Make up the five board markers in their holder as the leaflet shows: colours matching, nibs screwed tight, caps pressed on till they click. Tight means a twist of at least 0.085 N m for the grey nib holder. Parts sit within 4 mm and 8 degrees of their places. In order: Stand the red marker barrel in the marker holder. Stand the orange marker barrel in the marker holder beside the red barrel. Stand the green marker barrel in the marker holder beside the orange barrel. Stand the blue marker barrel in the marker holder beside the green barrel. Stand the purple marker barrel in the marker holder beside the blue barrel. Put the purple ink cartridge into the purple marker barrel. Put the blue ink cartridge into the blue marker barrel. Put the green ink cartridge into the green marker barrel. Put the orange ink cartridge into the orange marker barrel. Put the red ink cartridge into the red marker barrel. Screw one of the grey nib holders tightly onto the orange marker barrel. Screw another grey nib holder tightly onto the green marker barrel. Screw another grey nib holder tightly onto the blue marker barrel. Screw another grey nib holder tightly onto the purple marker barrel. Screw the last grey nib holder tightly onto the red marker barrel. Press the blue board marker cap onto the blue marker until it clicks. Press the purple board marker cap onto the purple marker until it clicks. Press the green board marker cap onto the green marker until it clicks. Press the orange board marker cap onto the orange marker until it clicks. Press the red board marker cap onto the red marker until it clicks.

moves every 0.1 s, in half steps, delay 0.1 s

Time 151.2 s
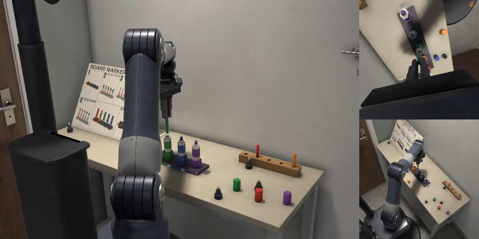C521 R485630588500600500435500424009e476550506

R500506497
R500514497497500500500
R500520497
R500524500500500500500
R500534497
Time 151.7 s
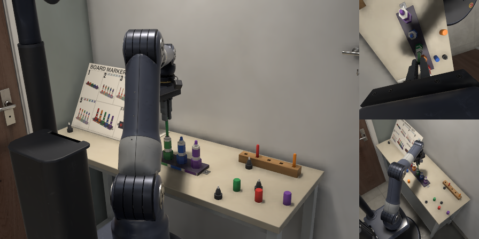C521 R485632588500600499435499424009e476551507

R500544497
R501550499
R501548499
R501536499
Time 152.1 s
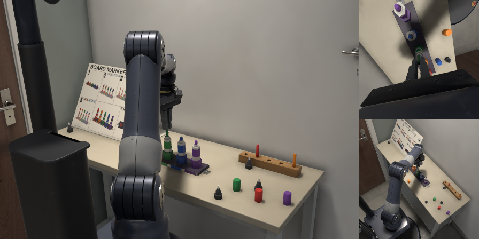C521 R485642588500600499435499424009e476553509

R501520499
R500508497
R500502497
hold
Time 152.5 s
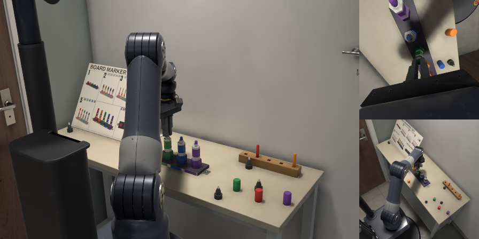C521 R485648588500600499435500424009e476554511

hold
R500500497500500500515
hold
hold
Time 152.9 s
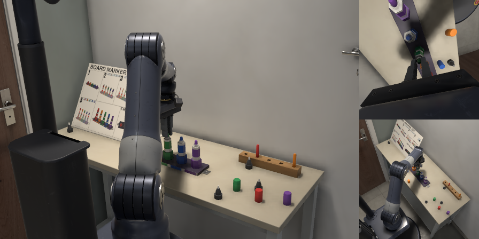C521 R485648588500600499435500424019e476554511

hold
hold
hold
R501482499
R504466496
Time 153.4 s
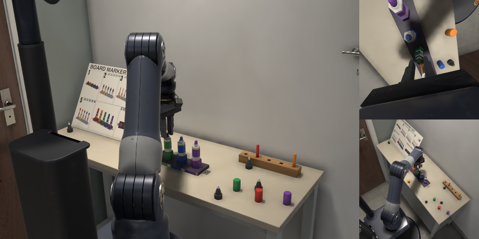C521 R485648588500600499435500424024e476554511

R514458494
R528460490
R550476483
R571492475
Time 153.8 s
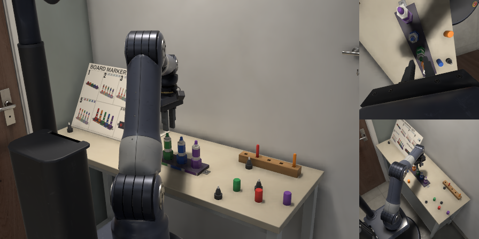C521 R488640587500600499435500424024e477552508

R590498469
R600500467
R604502465
R604504465500500500500
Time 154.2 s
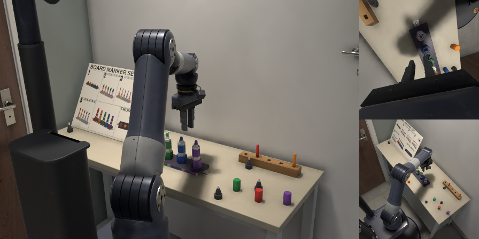C521 R506639582500600499435500424024e484551505

R604504465
R604502465
R604502465
R604502465
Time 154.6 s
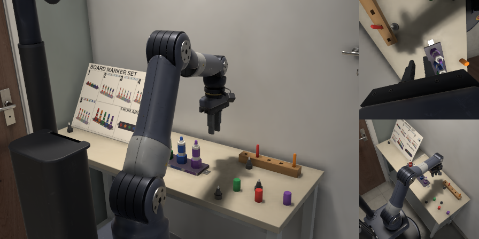C521 R529640574500600499435499424024e493552504

R603502467
R604502465
R603504467
R603502467
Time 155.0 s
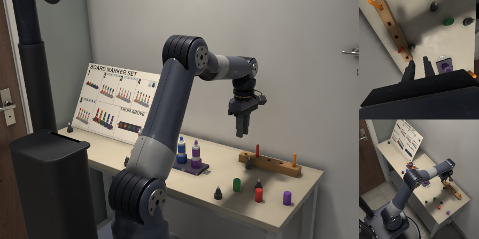C521 R553641567500600499435499424024e503556503

R603502467
R604502465503500500500
R597502467
R590502469
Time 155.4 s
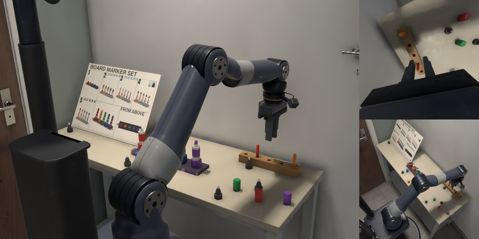C521 R576642560499600500435499424024e516563503

R570506477
R543512485
R519520493
R506524497
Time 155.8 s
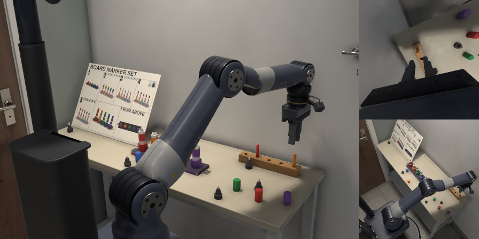C521 R591644555499600500435500424024e525570503

R500518497
hold
hold
hold
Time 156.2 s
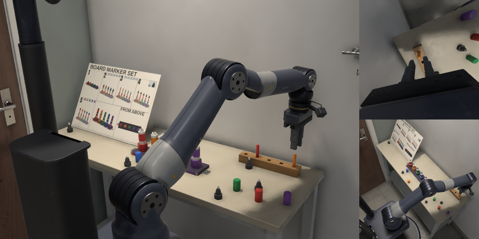C521 R592647555500600500435500424024e526571504

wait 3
R496498499
hold
hold
R499498499
hold
R499500499
R499506499
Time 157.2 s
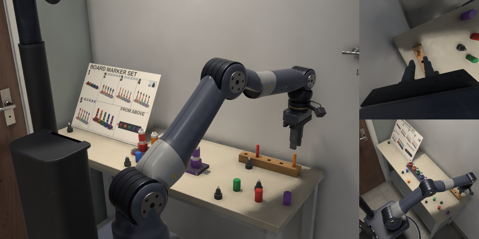C521 R592647555500600500435500424024e526571504

R499516499
R501528499
R501534499
R501528499499500499500
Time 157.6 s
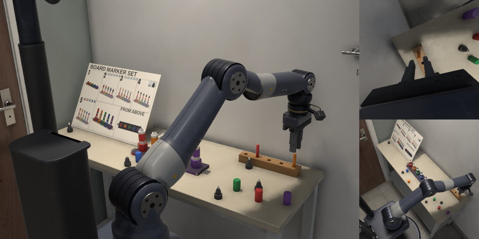C521 R592651555500600500435500424024e527572504

R499520499
hold
R499502499
hold
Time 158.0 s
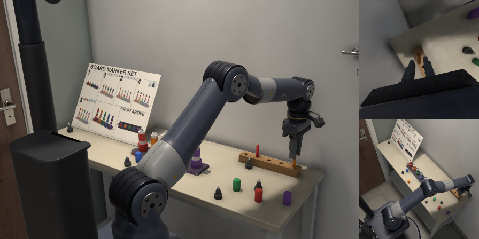C521 R592656555500600499435499424024e527573505

R499500499500500500476
R499498499
hold
hold
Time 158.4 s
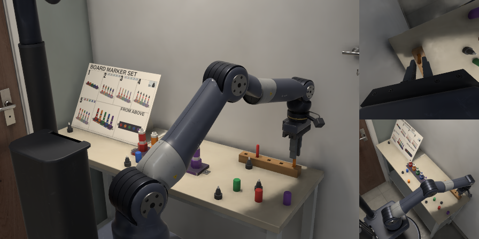C521 R592656555500600499435499424014e527574505

hold
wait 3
R500482497
R497462497
R493444499
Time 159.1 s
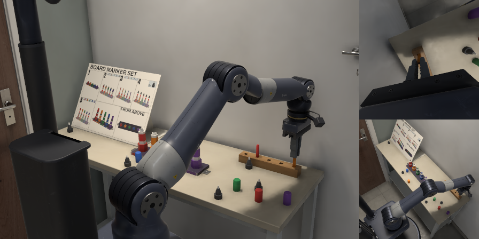C521 R592655555500600499435499424009e527573505

R486438504
R469446510
R447462517
R423474525
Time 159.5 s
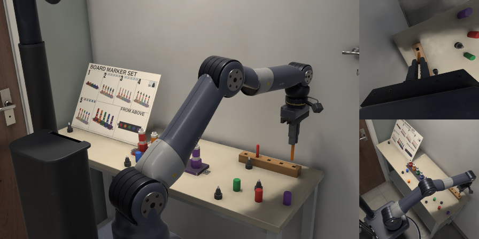C521 R589643556500600499435500424009e523569504

R407478532
R400482533
R397482536
R397480536
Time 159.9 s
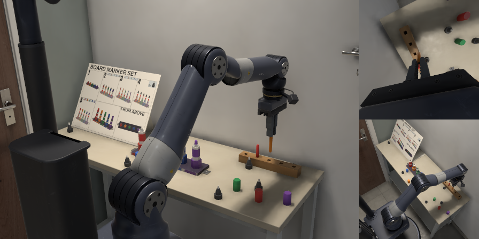C521 R570639563500600499435500424009e512560504

R397480533
R398480532
R398480535
R398480535
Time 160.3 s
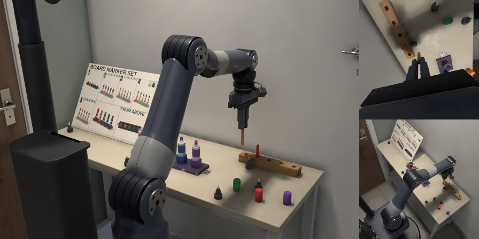C521 R548635571501600499435500424009e500555503

R398482535
R400480533
R400480533
R400480533
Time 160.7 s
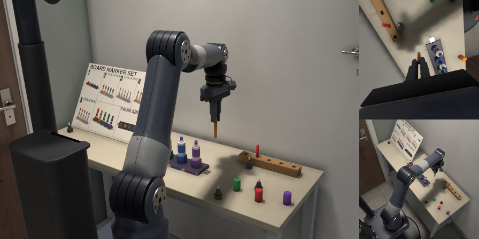C521 R525631579500600499435500424009e490552504

R401482535
R400482536
R400480533
R398480535
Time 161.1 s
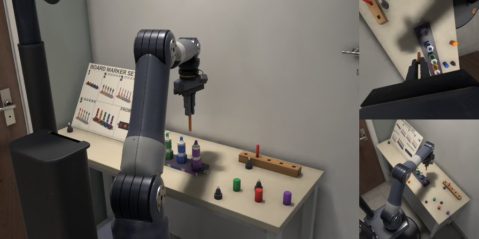C521 R503627587500600499435500424009e482551506

R403482533
R411484530
R426490525
R446506518
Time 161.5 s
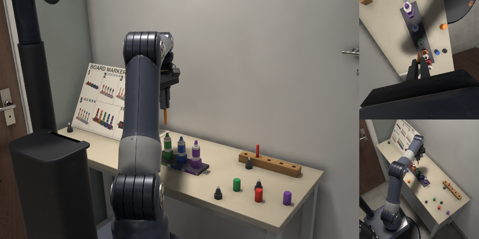C521 R481623595500600499435500424009e475553511

R467524510
R483534504
R494532500
R500520497
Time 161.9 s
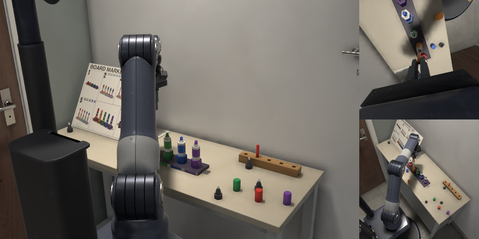C521 R473627598500600499435500424009e472555514

hold
hold
hold
hold
hold
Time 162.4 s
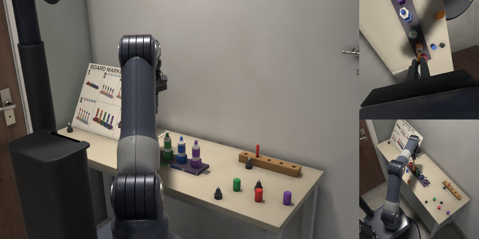C521 R473630598500600500435500424009e471555514

hold
R503498497
hold
R503498497
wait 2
R500508497
R498520496
R498528496501500499500
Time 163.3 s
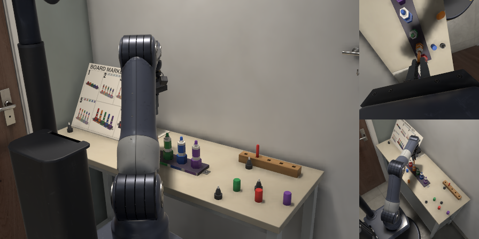C521 R473632598500600500435500424009e472555514

R501536496
R501552499
R501562499
R501550499
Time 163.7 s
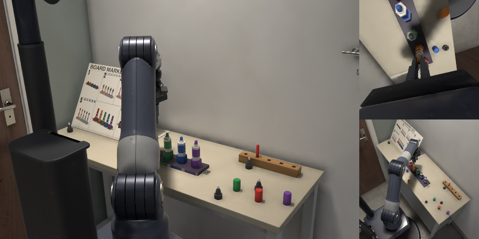C521 R473642598501600500435500424009e471557516

R501532499
R500514497
R500502497
hold
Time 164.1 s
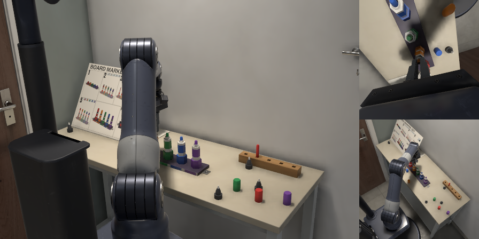C521 R473648598501600500435500424009e471558518

hold
R501500499500500500515
hold
hold
hold
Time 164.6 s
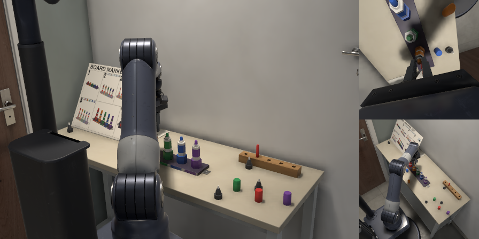C521 R473648598501600500435500424021e471558518

hold
hold
R500482497
R503466497
R514458494
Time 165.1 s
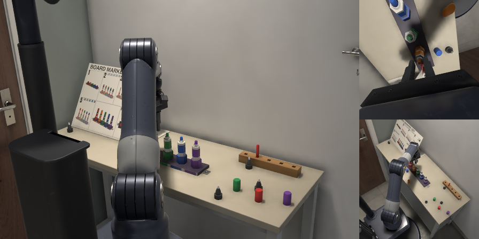C521 R473647598501600500435501424024e471558518

R525462490
R545474486
R566488481
R584500476
